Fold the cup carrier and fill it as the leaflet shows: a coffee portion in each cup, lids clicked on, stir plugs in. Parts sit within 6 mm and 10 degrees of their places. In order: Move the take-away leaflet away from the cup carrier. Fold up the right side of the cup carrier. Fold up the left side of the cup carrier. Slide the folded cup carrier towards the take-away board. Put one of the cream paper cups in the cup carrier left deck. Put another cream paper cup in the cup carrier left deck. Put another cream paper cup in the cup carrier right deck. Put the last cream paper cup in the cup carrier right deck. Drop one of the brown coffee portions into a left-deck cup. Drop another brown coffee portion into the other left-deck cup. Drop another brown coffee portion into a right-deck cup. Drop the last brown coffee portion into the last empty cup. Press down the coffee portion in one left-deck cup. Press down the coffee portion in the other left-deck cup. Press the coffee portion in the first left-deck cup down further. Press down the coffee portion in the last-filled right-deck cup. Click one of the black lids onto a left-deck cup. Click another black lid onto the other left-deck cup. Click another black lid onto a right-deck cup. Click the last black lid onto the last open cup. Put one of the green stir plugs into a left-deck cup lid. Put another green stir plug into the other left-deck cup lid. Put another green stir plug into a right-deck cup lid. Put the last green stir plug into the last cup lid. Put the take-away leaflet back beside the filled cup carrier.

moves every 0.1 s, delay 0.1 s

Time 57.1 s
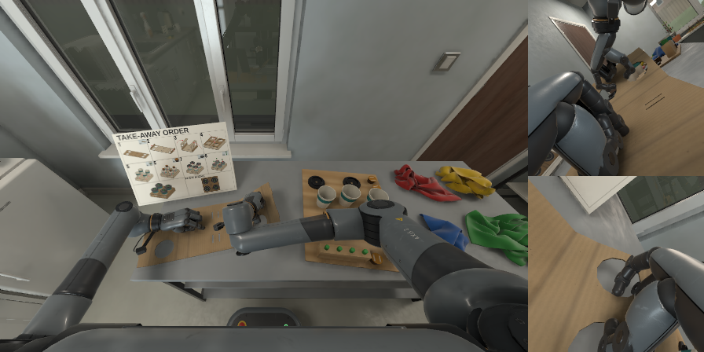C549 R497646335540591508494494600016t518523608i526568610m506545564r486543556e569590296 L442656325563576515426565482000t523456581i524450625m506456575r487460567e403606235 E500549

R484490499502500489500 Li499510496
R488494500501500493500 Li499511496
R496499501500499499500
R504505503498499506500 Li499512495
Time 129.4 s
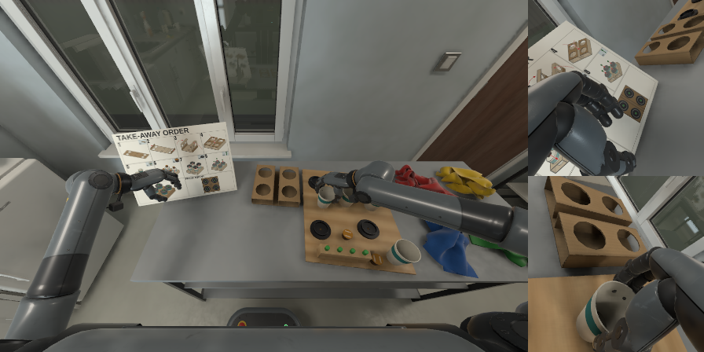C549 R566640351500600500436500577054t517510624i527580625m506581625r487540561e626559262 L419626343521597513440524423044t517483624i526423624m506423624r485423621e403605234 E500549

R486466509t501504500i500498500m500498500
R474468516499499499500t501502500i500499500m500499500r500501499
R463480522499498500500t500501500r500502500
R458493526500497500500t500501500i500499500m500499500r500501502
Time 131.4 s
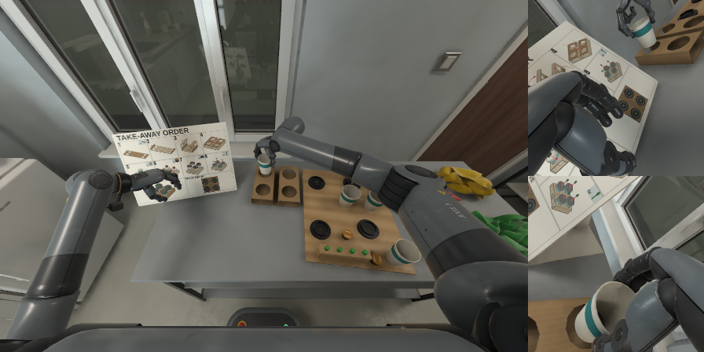C549 R505628388501600499428501570056t517508624i527581625m506581625r487541563e579570304 L419626343521597513440524423044t517483624i526423624m506423624r485423621e403605234 E500549

R500505501
R499515501
R499523501t500503500
R500525501
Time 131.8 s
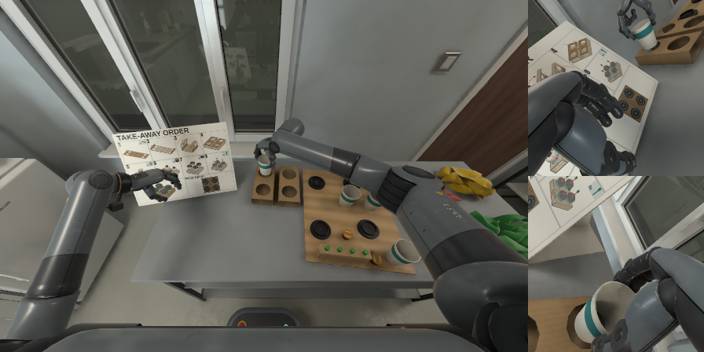C549 R504631388500600499428501570057t518507623i527581625m506581625r487541564e578571303 L419626343521597513440524423044t517483624i526423624m506423624r485423621e403605234 E500549

R500522500t500504500i500498500r500500499
R500517499
R500511499
R500504500e499498501
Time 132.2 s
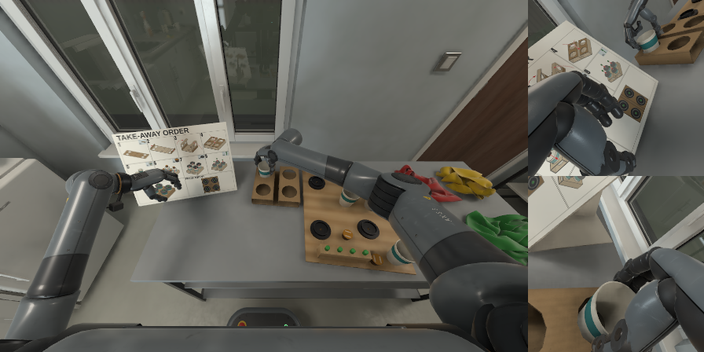C549 R504642388501600499428501570057t517507623i527581625m506581625r487541563e575576302 L419626343521597513440524423044t517483624i526423624m506423624r485423621e403605234 E500549

Rt499503500i500499500
hold
Rr500500501
Rt500501500m500499500
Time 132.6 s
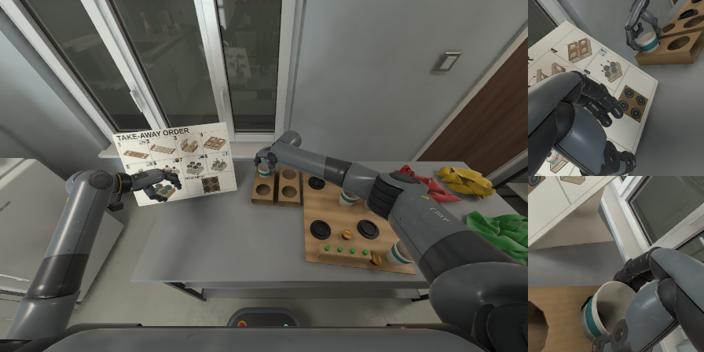C549 R504642389501600499428501570057t517507623i527581625m506581625r487541563e575575303 L419626343521597513440524423044t517483624i526423624m506423624r485423621e403605234 E500549

R500499500t501500500i500499500m500499500r500500499
Rt501499500i500501500m500501500r500500499
R500499500t500498500i500502500m500502500
Rt500498500i500503500m500503500
Rt500497500i500503500m500503500
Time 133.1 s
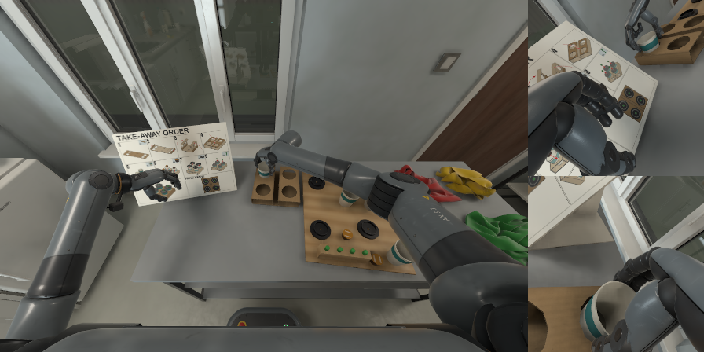C549 R504642389501600499428501570061t517505623i527582625m506583625r487541563e575575303 L419626343521597513440524423044t517483624i526423624m506423624r485423621e403605234 E500549

Rt500493500i501510500m500510500r500500502
Rt500488500i501515500m500515500r500500503
R500493500t500491500
R501480500t500496500r500500502
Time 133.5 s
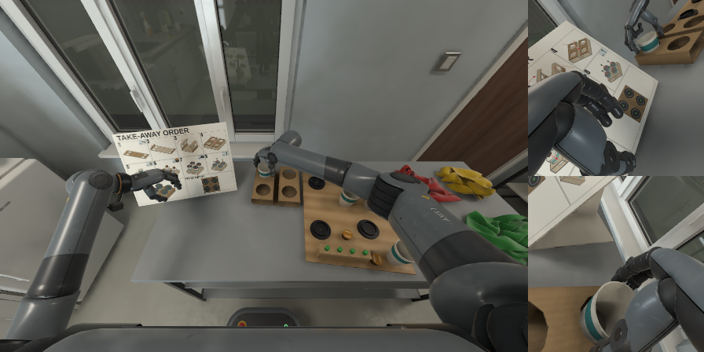C549 R504642389501600499428501570083t517495624i528595625m506595625r487541565e575575303 L419626343521597513440524423044t517483624i526423624m506423624r485423621e403605234 E500549

R508470497500501500500i500502500
R520467491500503500500t500501500
R534475486500505500500
R543490481499506500500
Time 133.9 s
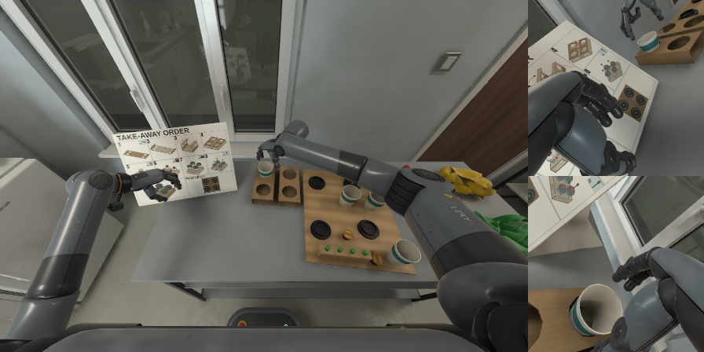C549 R513628385501600500431500573088t517495624i528599625m506599625r487541566e588571300 L419626343522597513440524423044t517483624i526423624m506423624r485423621e403605234 E500549

R547499480499507501500
R548502480500507500500e541495474
R548503480500507500500
R548503479499507500500
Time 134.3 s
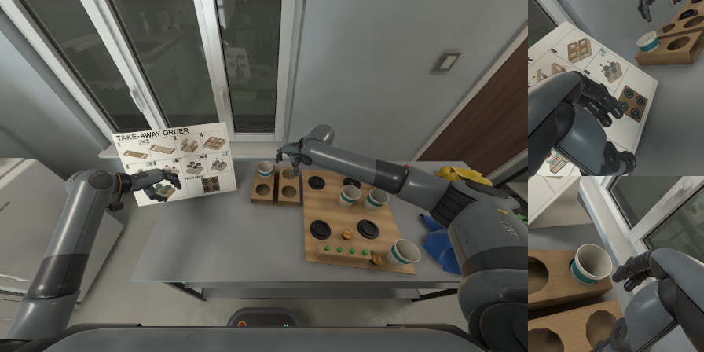C549 R531628378500600501438500579087t517495623i528599625m506599625r487541566e602570292 L419626343522597513440524423044t517483624i526423624m506423624r485423621e403605234 E500549

R547502479499507500500
R547502480499507500500
R547502480499507500500
R548502480500507500500
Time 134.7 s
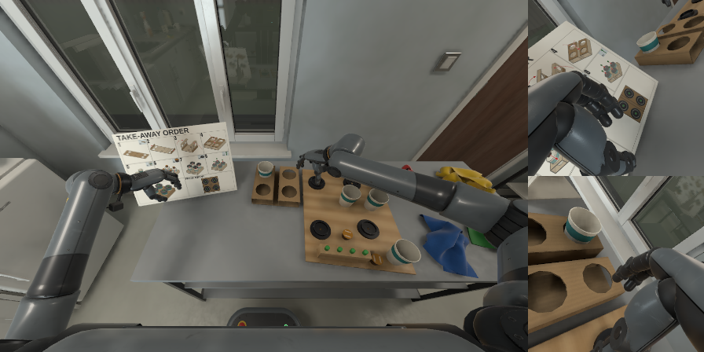C549 R552629369500600500448500585087t517495623i528599625m506599625r487541566e616566278 L419626343521597513440524423044t517483624i526423624m506423624r485423621e403605234 E500549

R547502480500507500500
R547502480499507500500e518477471
R547502481499508500500
R547502481500508500500
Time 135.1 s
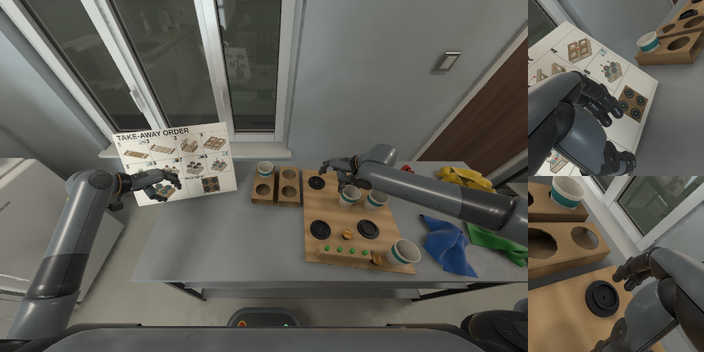C549 R573630360500600500457500590087t517495623i528599625m506599625r487541566e626558264 L419626343521597513440524423044t517483624i526423624m506423624r485423621e403605234 E500549

R541502482500506500500
R532501486499504500500
R520500492499503500500
R508500497
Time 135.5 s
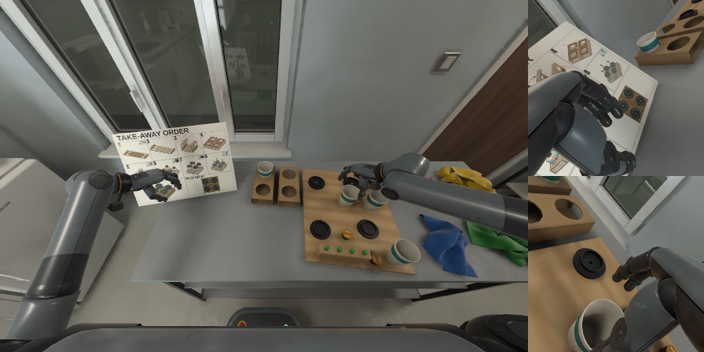C549 R589630353500600500465500594087t517495623i528599625m506599625r487541566e630549254 L419626343521597514440524423044t517483624i526423624m506423624r485423621e403605234 E500549

R501500500
hold
hold
R501511500t500506500i499495500m500495500
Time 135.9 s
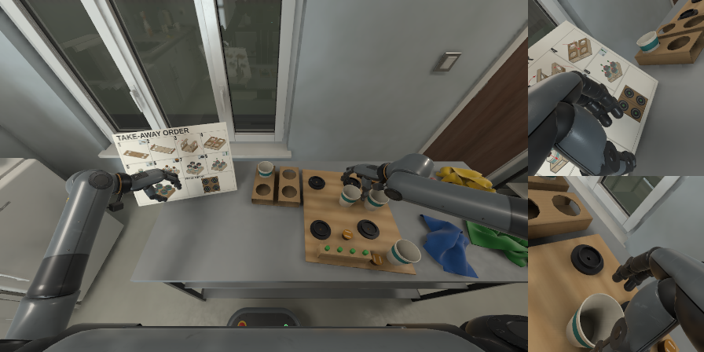C549 R591630353500600500466500594087t517495623i528599625m506599625r487541566e630548253 L419626343521597513440524423044t517483624i526423624m506423624r485423621e403605234 E500549

R501521500t500512500i499489500m500489500
R501524500t500512500i499489500m500489500
R501521500t500510500i499489500m500489500
R500512500t500504500i500498500m500498500
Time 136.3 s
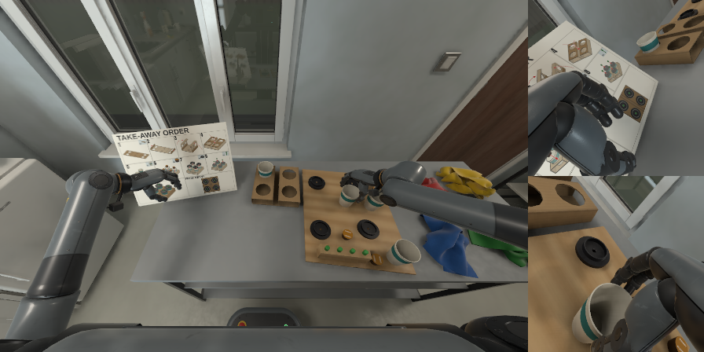C549 R591639353500600499466500594065t517506624i527588625m506588625r487541566e630553254 L419626343521597513440524423044t517483624i526423624m506423624r485423621e403605234 E500549

Rt500510500i500496500m500496499r500500498
Rt500515499i500494500m500495499r500500497
R500500500t501514499i499493500m500494499
Rt501515499i499490500m500491499r500500497
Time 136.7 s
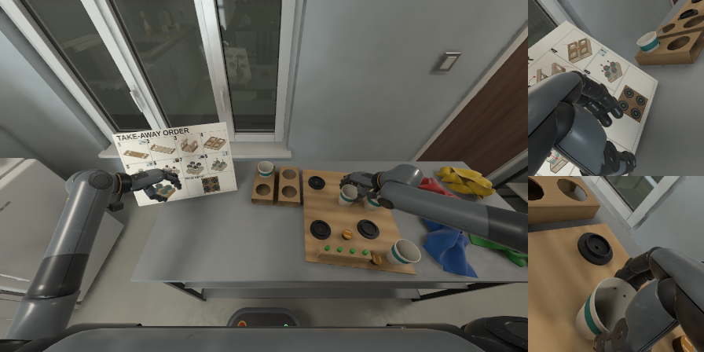C549 R591641353500600500466500594057t517511624i527586625m506585624r487541564e629555255 L419626343521597513440524423044t517483624i526423624m506423624r485423621e403605234 E500549

Rr500500497
Rt501513499i499491499
Rt501510499i500494499m500495499r500500497
R499498500t501506500i500497500m500498500
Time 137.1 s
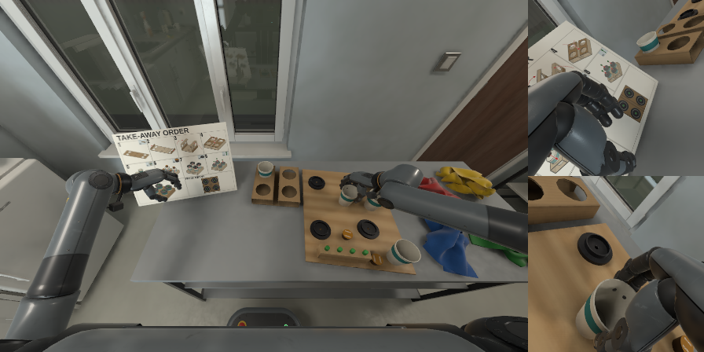C549 R591641353500600500466500594053t517512624i527583625m506582624r487541561e629555255 L419626343521597513440524423044t517483624i526423624m506423624r485423621e403605234 E500549

R497485500t501504500i500498500m500499500r500501497
R492473501500499499500t501502500i500499500r500501499
R474474503500497499500t500501500i500499500m500499500r500501501
R457482505500495500500t500501500m500500499r500500503
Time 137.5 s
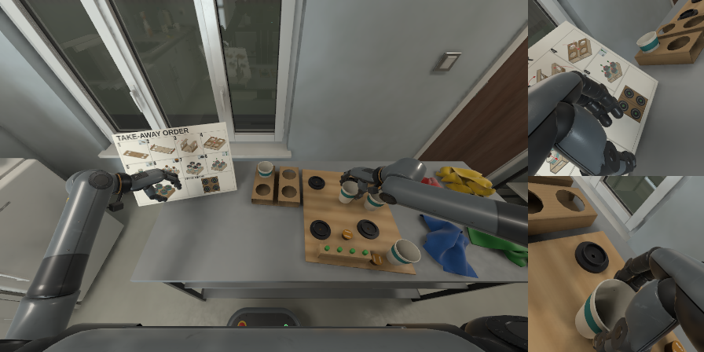C549 R588633354501600500465500594055t517512624i527584625m506583625r487541558e630552254 L419626343521597513440524423044t517483624i526423624m506423624r485423621e403605234 E500549

R448489506500494500500t500501500m500501500r500499503
R446493507500493500500r500499503e491518522
R446495507500493500500t500504500i500498500m500498500e489518524
R446495507500493500500t500507500i500496500m500497500r500501499e485518528
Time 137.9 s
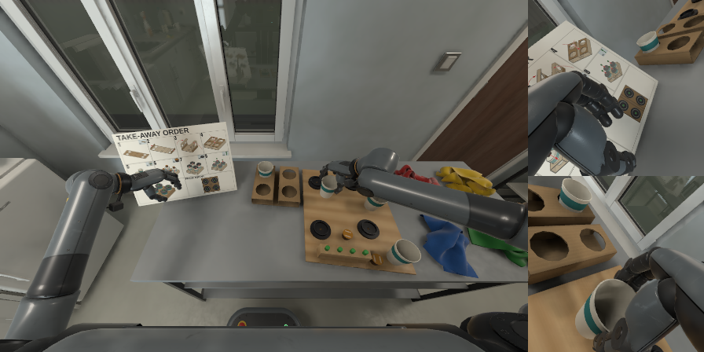C549 R565628356501600500456500590056t517511624i527584625m506584624r487541562e627557261 L419626343521597513440524423044t517483624i526423624m506423624r485423621e403605234 E500549

R446495506501493501500t500508500m500496500r500500497
R446495506501493501500i500495500r500500497
R446495506500493500500t501506500i500496500r500501497
R446495507500493500500t501505500i500497500m500498500r500501499
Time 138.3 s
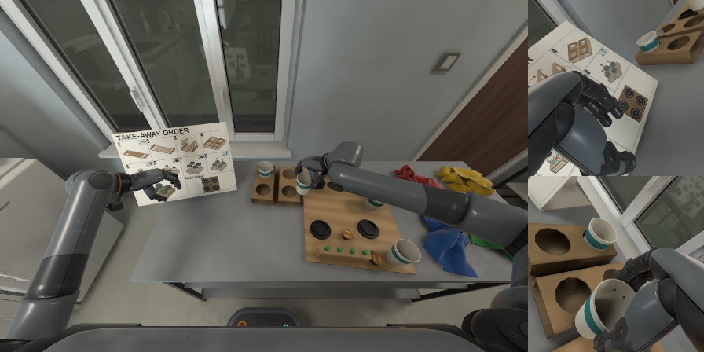C549 R538626359500600500446500584055t517512624i527583625m506583625r487541559e617567277 L419626343521597513440524423044t517483624i526423624m506423624r485423621e403605234 E500549

R446495507501493500500t501504500i500498500
R447495506501494500500t500503500r500500502
R447495506500494500500m500499500r500499502
R449497506500493500500t500504499i500497500m500498499e466504526
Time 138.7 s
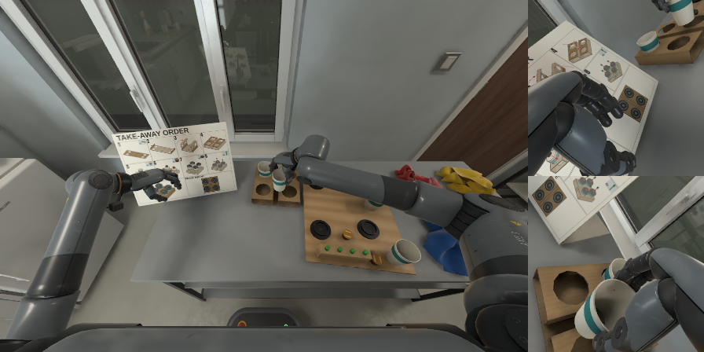C549 R517624362501600500439500579055t517511624i527584625m506583625r487542559e606572286 L419626343521597513440524423044t517483624i526423624m506423624r485423621e403605234 E500549

R463506504t500506499e474504517
R480514502501498501500r500501499
R492511500t500505500
R499504500t500503500i500498500m500499500
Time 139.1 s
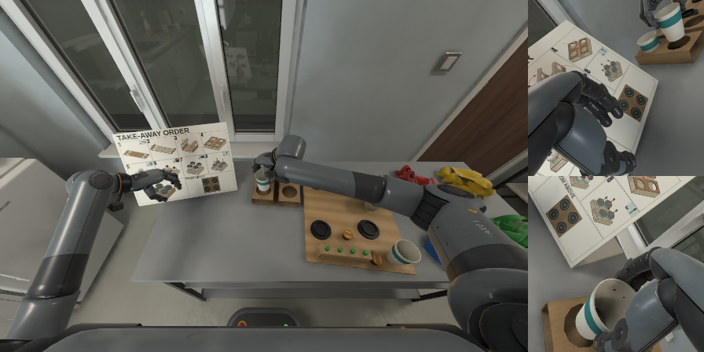C549 R503628363501600500434500575055t517512623i527584625m506583624r487542560e595575294 L419626343521597513440524423044t517483624i526423624m506423624r485423621e403605234 E500549

Rt500502500r500499501
Ri500499500r500499502
R500501499r500499503
R501510499i500498500
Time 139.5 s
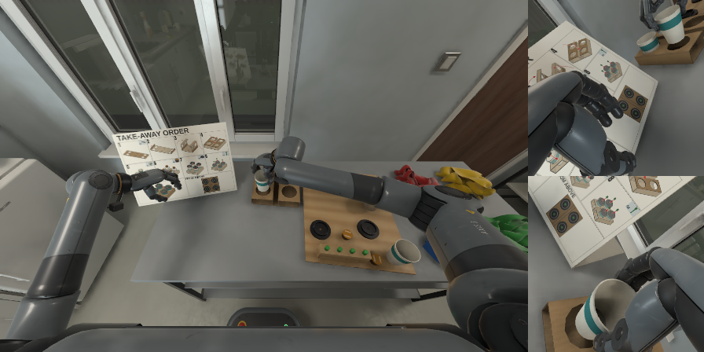C549 R503628363500600501434499575056t517511623i527584625m506583624r487541561e594576294 L419626343521597513440524423044t517483624i526423624m506423624r485423621e403605234 E500549

R501520498t501504500
R501524498
R501524500i500497500r500500499
R499519500
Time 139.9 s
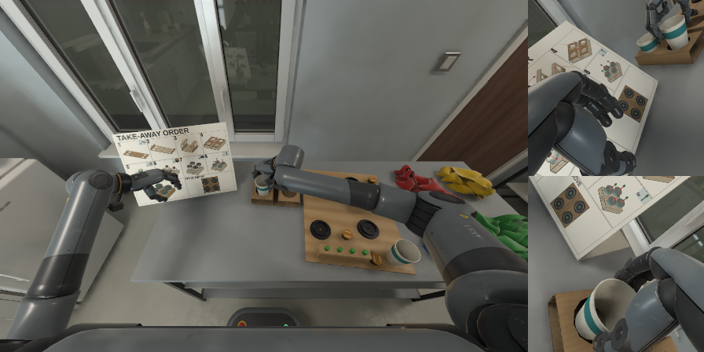C549 R503637363500600501434499575056t517511624i527584625m506583624r487541563e593579293 L419626343521597513440524423044t517483624i526423624m506423624r485423621e403605234 E500549

R500515499
hold
R500502500t500504500
R500500500
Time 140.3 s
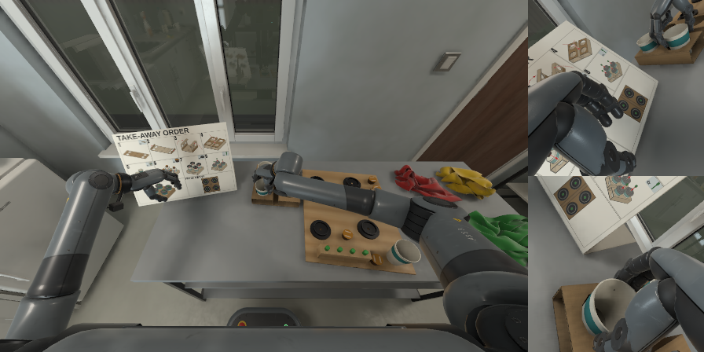C549 R503642363500600501434499575056t517511624i527584625m506583624r487541562e592582292 L419626343521597513440524423044t517483624i526423624m506423624r485423621e403605234 E500549

hold
Rt500503500i500498500
R500499500t500501500i500499500m500499500
Rt500499500i500501500m500501500
Rt500499500i500502500m500502500
Rt500498500i500502500m500503500
Rt500497500i500503500m500503500
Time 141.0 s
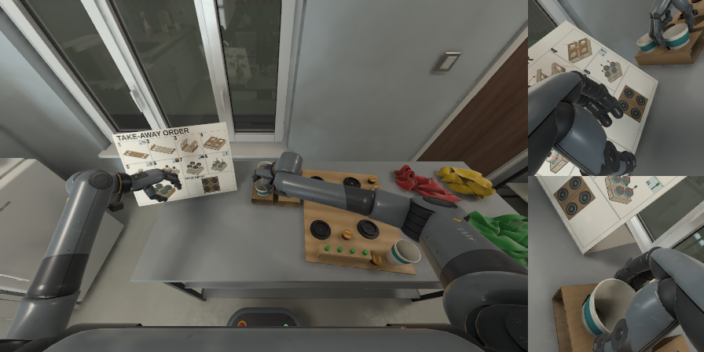C549 R503642363500600501434499575059t517509624i527586625m506585624r487541562e592582292 L419626343521597513440524423044t517483624i526423624m506423624r485423621e403605234 E500549

Rt500494500i501505500m500505500r500500501
Rt500489500i501510500m500510500r500500503
R501497500t500488500i501510500m500512500r500500504
R502485500i501507500
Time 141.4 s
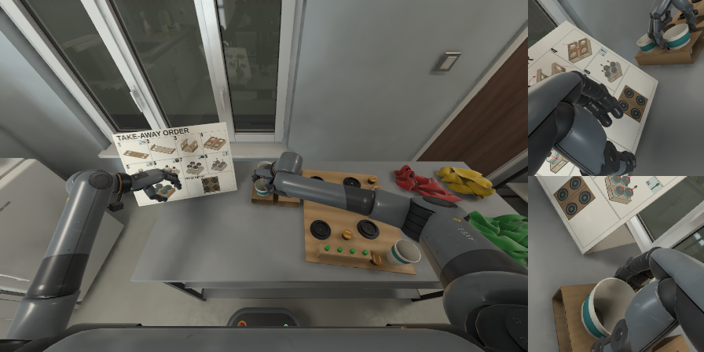C549 R503642363500600501434499575076t517500624i528594625m506593625r487541564e592582292 L419626343521597513440524423044t517483624i526423624m506423624r485423621e403605234 E500549

R507474499r500500502
R526478496500504500500
R545487494499507500500e533487483
R554494493499508500500e536487477
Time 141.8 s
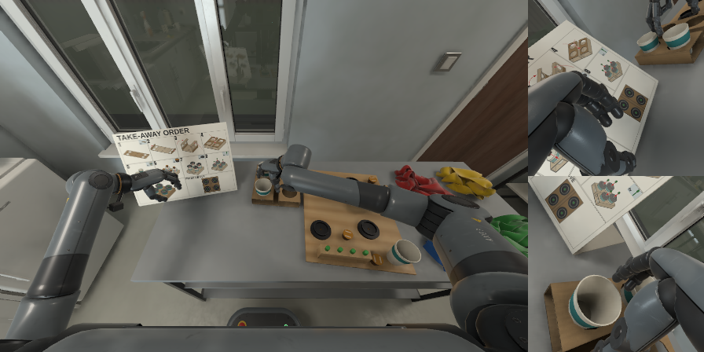C549 R511633362500600501437499578088t517494624i528599625m506599624r487541566e598578290 L419626343522597513441524423044t517483624i526423624m506423624r485423621e403605234 E500549

R555496493500508500500e535486474
R554497492500508500500
R554496492499508500500
R554497492499508500500
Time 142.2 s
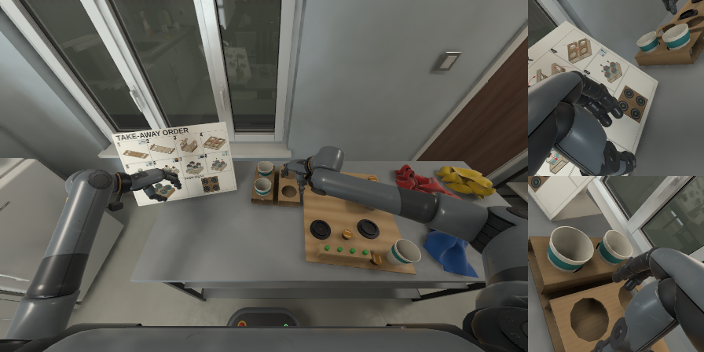C549 R535631359500600501447499585088t517494624i528599625m506599624r487541566e613572279 L419625343521597513440524423044t517483624i526423624m506423624r485423621e403605234 E500549

R554497493499508499500
R554496493499508499500
R554496493500508500500
R554497493500508500500
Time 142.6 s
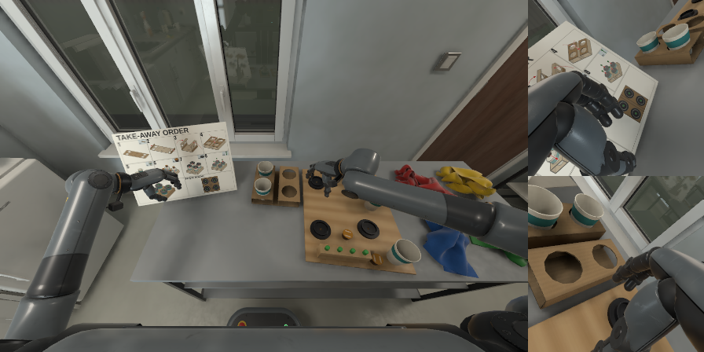C549 R562629355500600501459500591088t517494624i528599625m506599624r487541566e626560263 L419625343521597513440524423044t517483624i526423624m506423624r485423621e403605234 E500549

R554496493499508500500
R554496493499508500500e509468478
R555496493500508499500
R555496493500509499500
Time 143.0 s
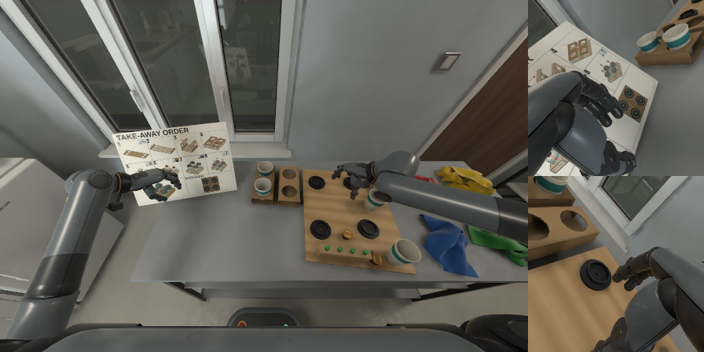C549 R583627353500600500469500595088t517494624i528599625m506599624r487541566e630550255 L419625343521597513440524423044t517483624i526423624m506423624r485423621e403605234 E500549

R554497492499509500500
R554497493499508500500
R551498493500507500500
R537507495500506500500
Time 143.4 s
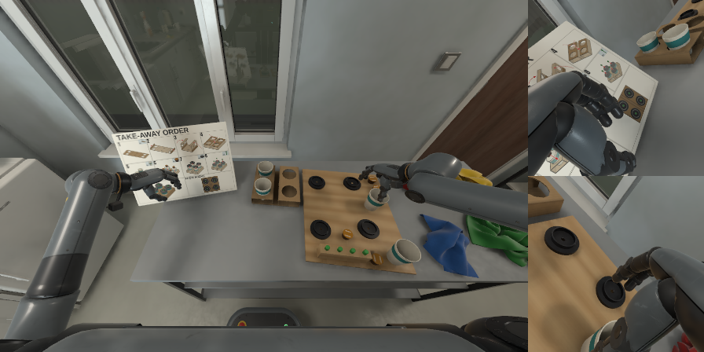C549 R610626349500600500483500599088t517494624i528599625m506599624r487541566e631538246 L419625343521597513440524423044t517483624i526423624m506423624r485423621e403605234 E500549

R521515497
R509513499
hold
R500500500500501499500
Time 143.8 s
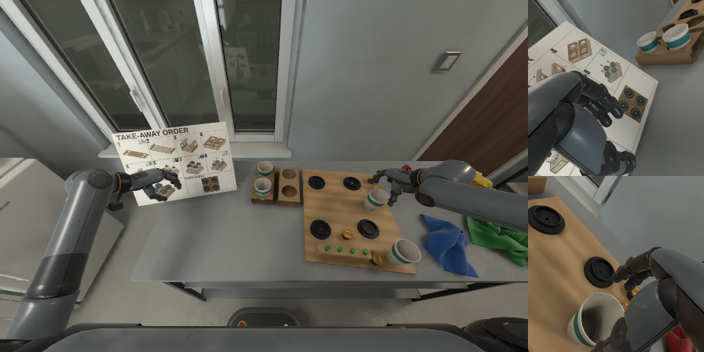C549 R616630348500600500485500599088t517494624i528599625m506599624r487541566e631539246 L419625343521597513440524423044t517483624i526423624m506423624r485423621e403605234 E500549

hold
R499499500500500500500
hold
R500500500
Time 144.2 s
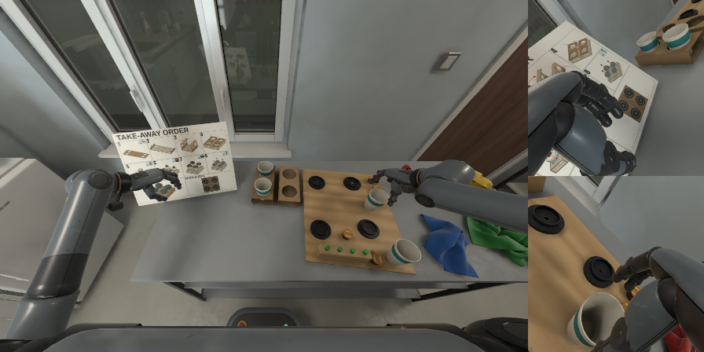C549 R616630348500600500486500599088t517494624i528599625m506599624r487541566e631539246 L419625343521597513440524423044t517483624i526423624m506423624r485423621e403605234 E500549

R501502500t500503500i500498500m500497500
R501510500t500508500i499492500m500491500
R502519501t500512500i499489500m500488500
R501523501t500511500i499490500m500488500
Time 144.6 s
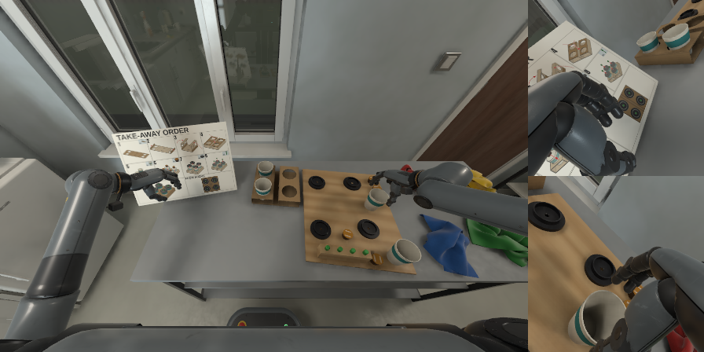C549 R616633348500600499486501599076t517500624i528593625m506593624r487541566e631540247 L419625343521597513440524423044t517483624i526423624m506423624r485423621e403605234 E500549

R501521500t500501500i500501500m500499500
R500512499t500506500i500498500m500497500r500500499
R500503500t501513500i500494500m500494500r500500497
Rt501517499i499491500m500491499
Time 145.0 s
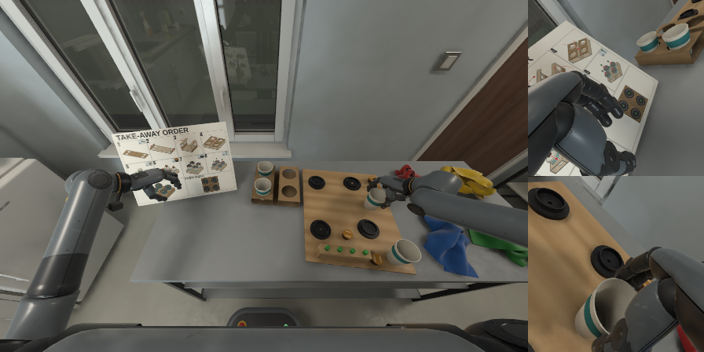C549 R616640348500600499486501599059t517510624i527586625m506585625r487541565e631546248 L419625343521597513440524423044t517483624i526423624m506423624r485423621e403605234 E500549

Ri500493500r500500497
Rt500514498i499491499m500491498r500500497
Rt500514498i499491499
Rt501513499r500500497
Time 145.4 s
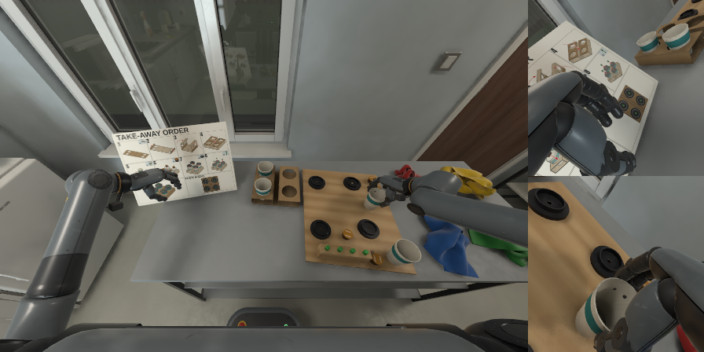C549 R616640349500600500486501599055t517512624i527584625m506583624r487541562e631546248 L419625343521597513440524423044t517483624i526423624m506423624r485423621e403605234 E500549

Rt501510500i500495500m500495500
R500497500t501505500i500498500m500497500r500501497
R498487501t501503500i500499500m500498500
R493476503t500502500m500499500r500501500
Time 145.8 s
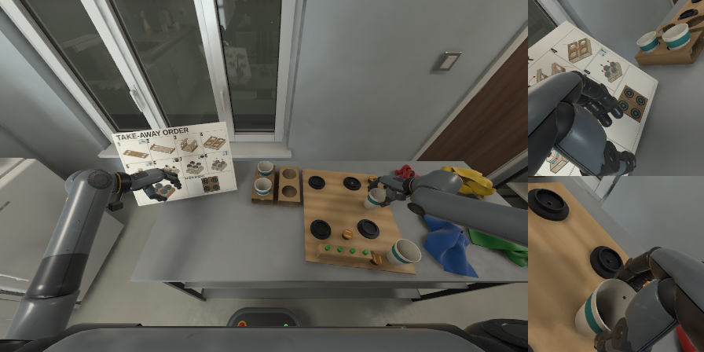C549 R616639348500600499486501599054t517512624i527583625m506582624r487541558e631546248 L419625343521597513440524423044t517483624i526423624m506423624r485423621e403605234 E500549

R480475509500498500500t500501500i500499500r500500502
R465480515500496500500t500501500r500499503
R457488519500495500500t500501500i501500500r500499503
R455493521500494500500t500502500m500499500r500499503
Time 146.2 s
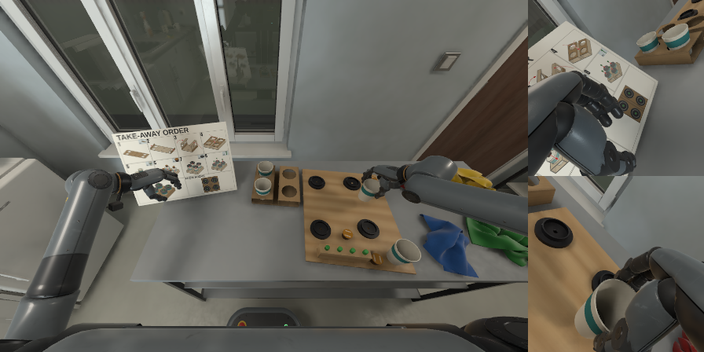C549 R605629353500600500482500598056t517510624i527584625m506582624r487541560e631544249 L419625343521597514440524423044t517483624i526423624m506423624r485423621e403605234 E500549

R454496521500494500500t500504500i500499500e494520524
R454496521501495500500t500506500i500498500m500498500r500501500
R453495521501495501500t500507500i500497500m500497500r500501498
R454496520500494501500r500500497
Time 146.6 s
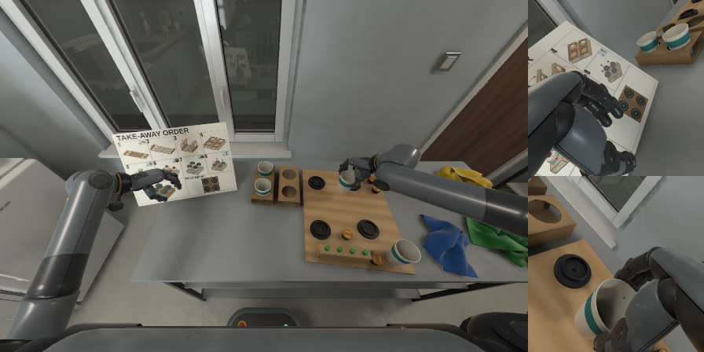C549 R585628363500600500474500597056t517511624i527584625m506583625r487541562e628553259 L419626343521597513440524423044t517483624i526423624m506423624r485423621e403605234 E500549

R454496520500494500500r500500497
R454496520500495500500t501505499
R454495521501495500500t501504499r500501500
R454495521501494500500t501503500r500500501
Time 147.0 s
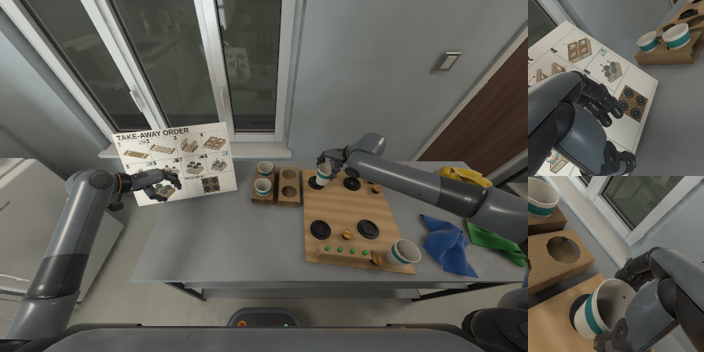C549 R564626371500600500466500594055t517511624i527584625m506583625r487541559e621562271 L419626343521597513440524423044t517483624i526423624m506423624r485423621e403605234 E500549

R454495520500494500500t500502500i500498500m500498499r500500502e475509531
R454496520500495500500t500502500i500499500m500499500r500499502e473506530
R455496521501495500500t500502500r500499503
R457498519501495500500
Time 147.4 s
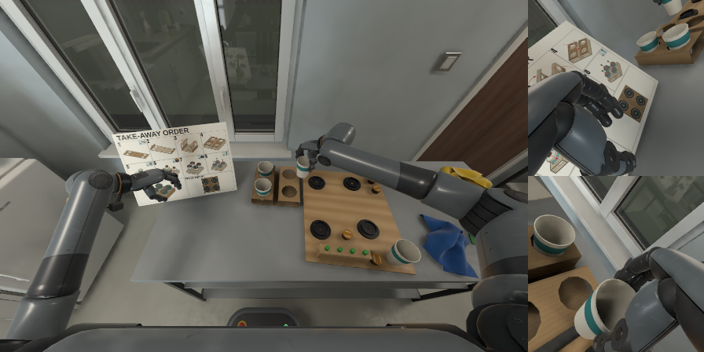C549 R541624382500600500457500590056t517510623i527584625m506583625r487541562e607568288 L419626343521597513440524423044t517483624i526423624m506423624r485423621e403605234 E500549

R470507513501496500500t500503500
R484514507t500504500m500498499
R495511502
Ri500498500r500501499
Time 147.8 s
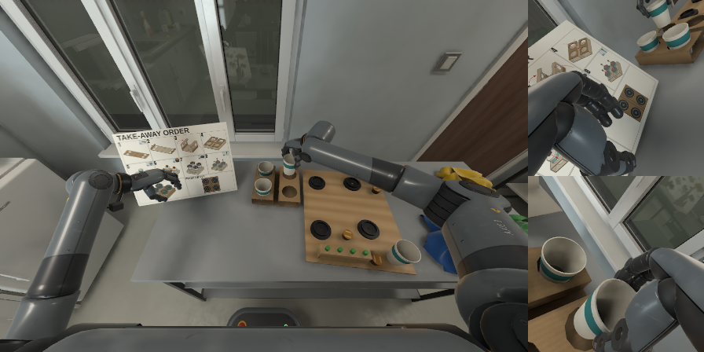C549 R533628386500600500454500589056t517510624i527584625m506582624r487540563e600570293 L419626343521597513440524423044t517483624i526423624m506423624r485423621e403605234 E500549

Rt500505500m500498500
hold
R500501500r500500499
R502510500t500504500m500497500
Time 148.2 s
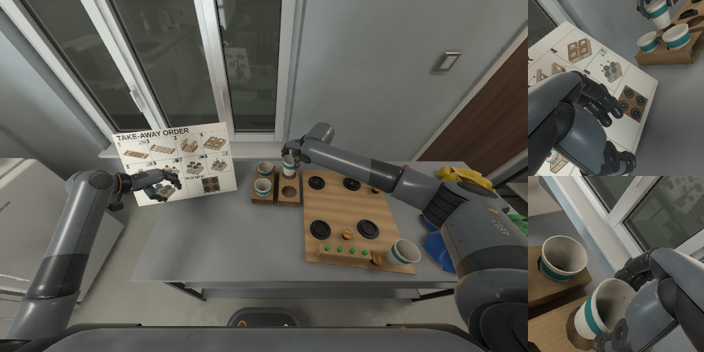C549 R533628386500600500454499589056t517511624i527584625m506583624r487541562e599571293 L419626343521597513440524423044t517483624i526423624m506423624r485423621e403605234 E500549

R503520499
R503525499
R501523500m500498500
R500520499t500503500
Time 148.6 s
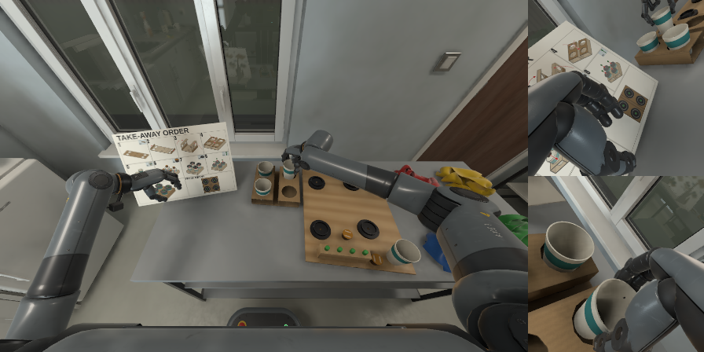C549 R533638386500600500454500589056t517511624i527584625m506582625r487541561e598575292 L419626343521597513440524423044t517483624i526423624m506423624r485423621e403605234 E500549

R500514499r500500501
R500507500
R500502500
Rt500504500
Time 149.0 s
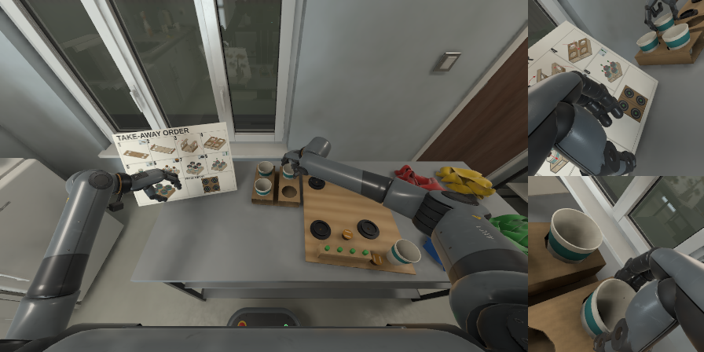C549 R533642385500600500454500589056t517510624i527584625m506582625r487541562e597577292 L419626343521597513440524423044t517483624i526423624m506423624r485423621e403605234 E500549

hold
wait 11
Rt500502500i500499500m500499500
R500499500t500501500i500499500
Rt500499500i500501500m500501500
